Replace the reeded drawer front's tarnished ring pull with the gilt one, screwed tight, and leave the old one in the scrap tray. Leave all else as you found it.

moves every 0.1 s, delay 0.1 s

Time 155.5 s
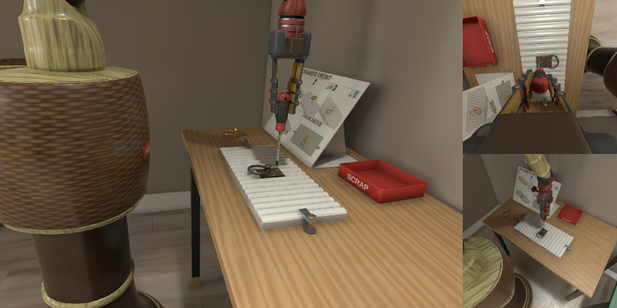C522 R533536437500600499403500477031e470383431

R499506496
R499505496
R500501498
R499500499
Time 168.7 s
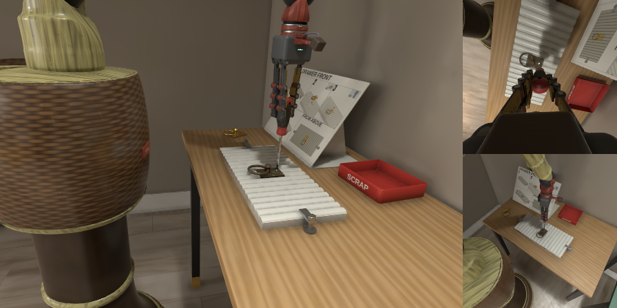C522 R534539436500600500577500564031e470388430

R498503499500445500500
R498503499500466500500
R498503499500487499500
hold
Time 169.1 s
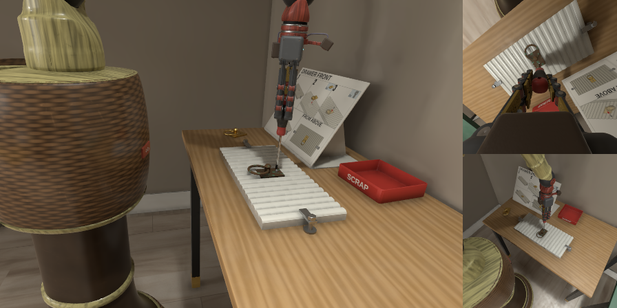C522 R534539436499600500525500597031e470388430

hold
R498499499500499500500
R498495499500498500500
R498489499
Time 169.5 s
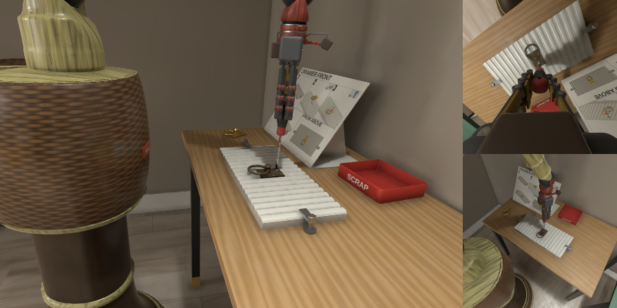C522 R534539436500600500523500597031e469388430

R498485499500503500500
R498489498500524500500
R499496498500545500500
R500499498500555500500
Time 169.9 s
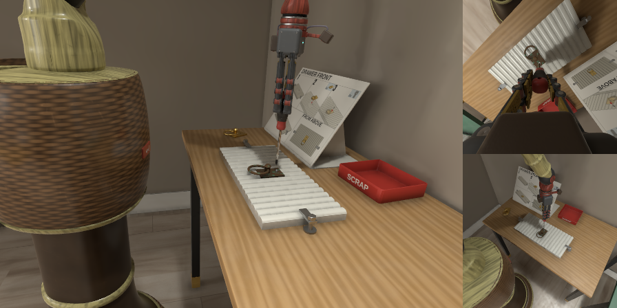C522 R534535436500600500546500589031e467386430

R500499498499557500500
R499498498499557500500
R498498498500556500500
R498498498500557500500
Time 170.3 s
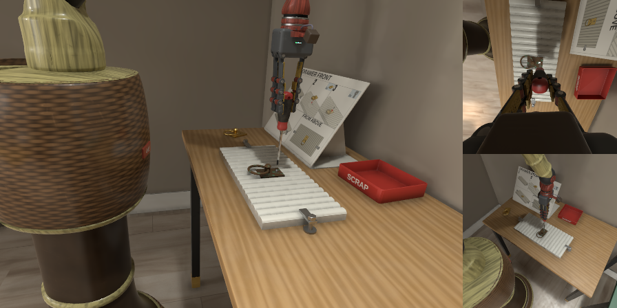C522 R534535436500600500597500524031e467386430

R498498498500557500500
R498498498499557500500
R498498499499557500500
R498498499500557500500
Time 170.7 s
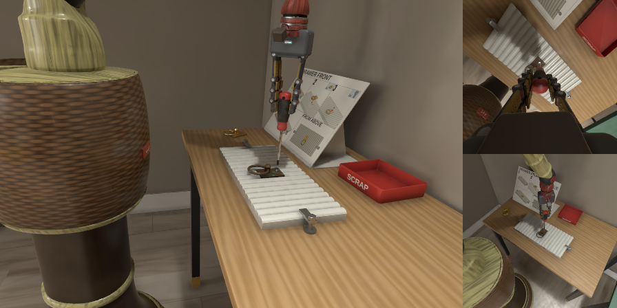C522 R534535435500600499582500442031e467386429

R498498499500557500500
R498498499500557500500
R498498500499557500500
R498498500499557500500
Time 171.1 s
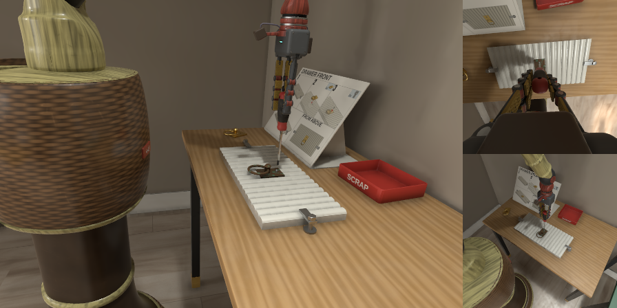C522 R533535435500600500509500400031e466386429

R498498500500557499500
R498498500500557499500
R498498499500557500500
R499499500500557500500
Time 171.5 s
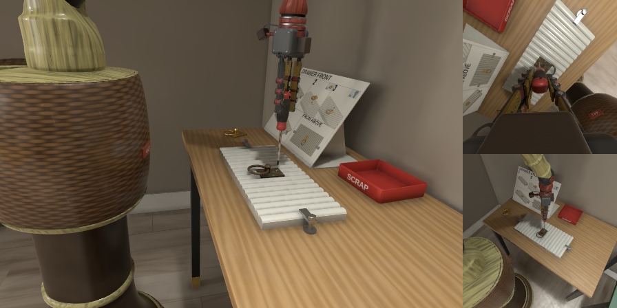C522 R533535436500600500431500428031e466386430

R499499500500557500500
R499498500500557500500
R499498500500553500500
R499500499499533500500
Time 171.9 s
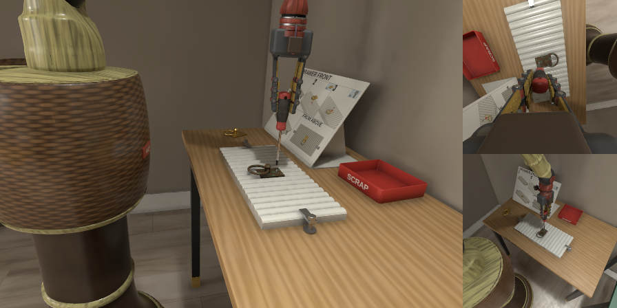C522 R533535436500600500400500505031e466386430

R498501499
R499500499500502499500
R499499499
hold
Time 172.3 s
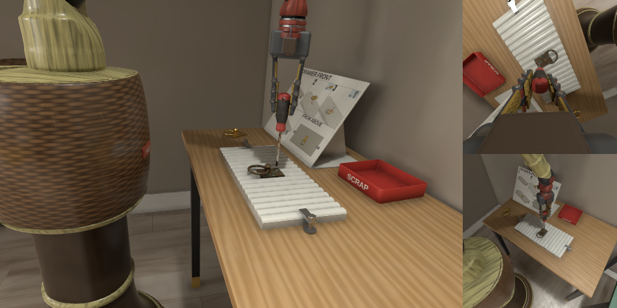C522 R533536436500600500403500524031e466386430

hold
hold
R499502500500501500500
R499505500
R499505499
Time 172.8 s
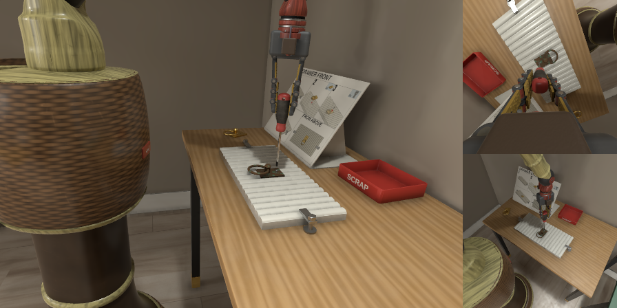C522 R533537436500600500403500525031e467387430

R500503499
R499503499
R498503499500497500500
R498502498500478500500
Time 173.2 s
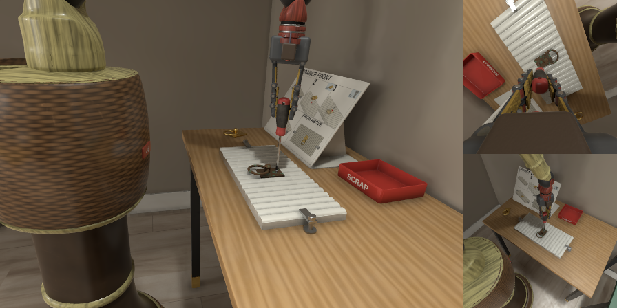C522 R534539437500600500403500525031e468388430

R498500498500456500500
R498500498500446501500
R498500498500445500500
R498500498500445500500
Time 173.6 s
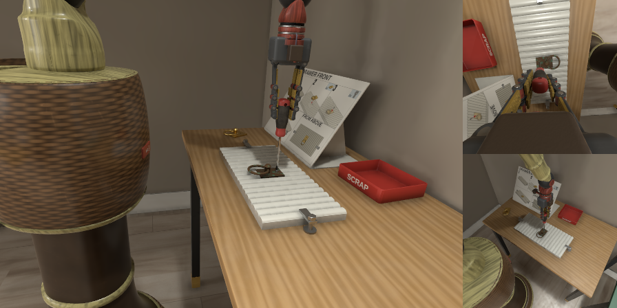C522 R533540436500600500404500472031e468388430

R499500498500444500500
R499500498500444500500
R499500498500445500500
R499500498500445499500
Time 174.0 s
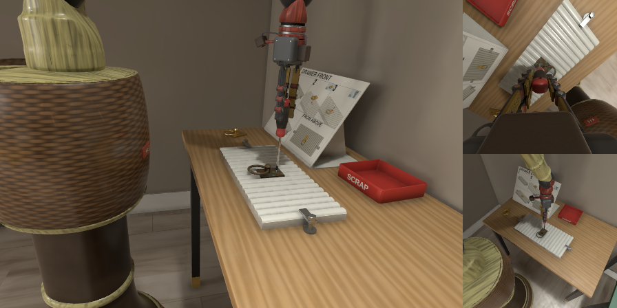C522 R533540436500600500456500410031e469388430

R500500498500444499500
R500500498500444500500
R501500499500445500500
R500500499500445499500
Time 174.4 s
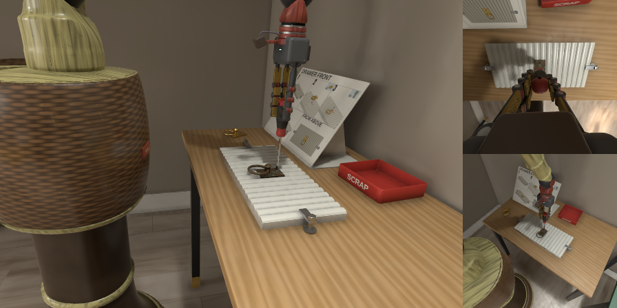C522 R533540435499600500537500407031e469389430

R500500499500444499500
R500500500501444499500
R500500500501444499500
R500500500501444499500
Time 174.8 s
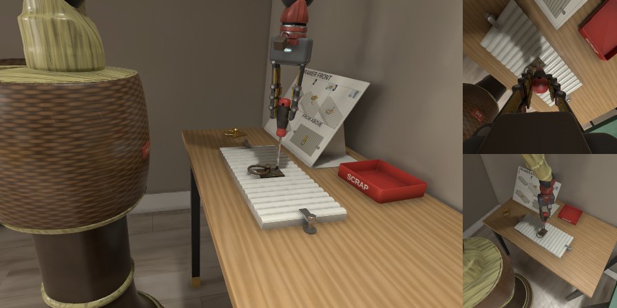C522 R534540435499600500593500464031e469389430

R500500500501449499500
R499500500500468499500
R499500500500488499500
hold
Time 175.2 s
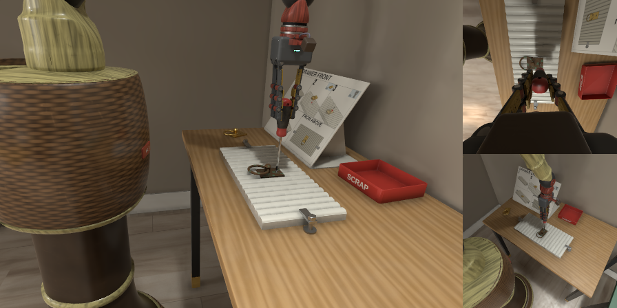C522 R534540436500600499595501532031e469389430

hold
R499496499
R499492499501505500500
R498492499500525500500
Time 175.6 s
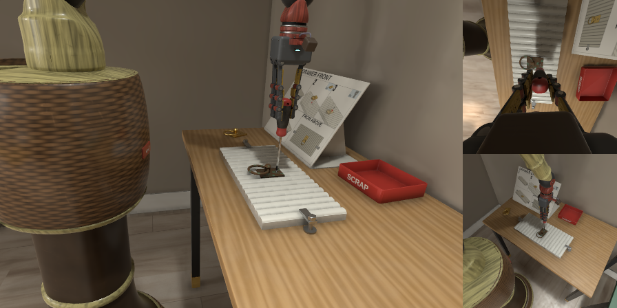C522 R534539436500600500595500531031e468388430

R498495498500545500500
R498498498500555500500
R498498499500557500500
R498499499499557500500
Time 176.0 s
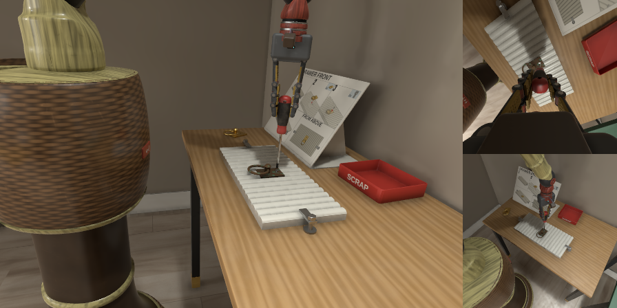C522 R534538435500600500590500457031e467388429

R498499499499556500500
R498498499500556500500
R498498500500557499500
R498498500500557500500
